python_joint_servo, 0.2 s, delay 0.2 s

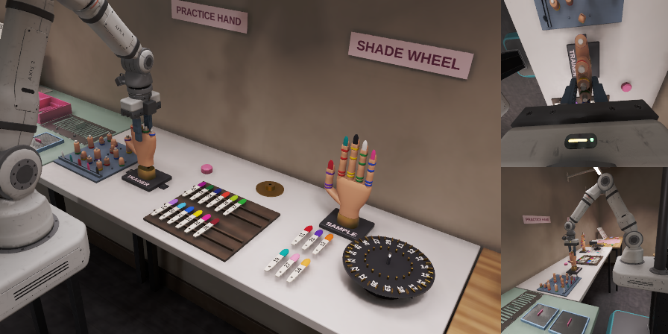R joints -9 20 118 0 42 98, 504 68 953, 0 0 -100, 100 1 0, 27. Torso joints 490. Base. Camera -357 -896 1558, 72 49 -49, 58 -82 4
arm.servo_j([-0.152, 0.345, 2.057, -0.003, 0.738, 1.717])
arm.gripper.move(0.027)
torso.move(0.490)
base.move(0.000, 0.000, 0.000)

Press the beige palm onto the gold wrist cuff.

arm.servo_j([-0.152, 0.371, 2.068, -0.002, 0.699, 1.717])
arm.gripper.move(0.000)
